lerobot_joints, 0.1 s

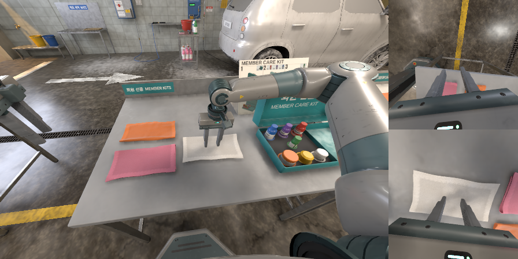R joints 98 36 -100 121 -87 82 -94, 503 -136 879, 0 0 -100, 3 100 0, 46. L joints 121 73 -101 113 106 -103 -33, 479 447 1041, 0 0 -100, 96 26 0, 46. Torso joints 621. Base. Head -7 45. Camera 136 -8 1349, 70 -9 -71, -12 -99 0
{"right_j1.pos": 98.2, "right_j2.pos": 36.2, "right_j3.pos": -99.8, "right_j4.pos": 121.1, "right_j5.pos": -87.2, "right_j6.pos": 82.0, "right_j7.pos": -94.0, "right_grip.pos": 36, "left_j1.pos": 120.9, "left_j2.pos": 72.5, "left_j3.pos": -100.7, "left_j4.pos": 113.2, "left_j5.pos": 105.7, "left_j6.pos": -103.4, "left_j7.pos": -33.0, "left_grip.pos": 36, "t1.pos": 621.4, "forward.pos": 0.0, "left.pos": 0.0, "turn_left.pos": 0.0, "pan.pos": -6.9, "tilt.pos": 44.7}

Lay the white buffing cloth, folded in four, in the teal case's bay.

{"right_j1.pos": 97.0, "right_j2.pos": 36.2, "right_j3.pos": -100.4, "right_j4.pos": 121.3, "right_j5.pos": -88.8, "right_j6.pos": 81.4, "right_j7.pos": -93.7, "right_grip.pos": 36, "left_j1.pos": 121.0, "left_j2.pos": 72.6, "left_j3.pos": -100.7, "left_j4.pos": 113.2, "left_j5.pos": 105.7, "left_j6.pos": -103.5, "left_j7.pos": -33.0, "left_grip.pos": 36, "t1.pos": 621.4, "forward.pos": 0.0, "left.pos": -0.1, "turn_left.pos": 0.0, "pan.pos": -6.9, "tilt.pos": 44.7}
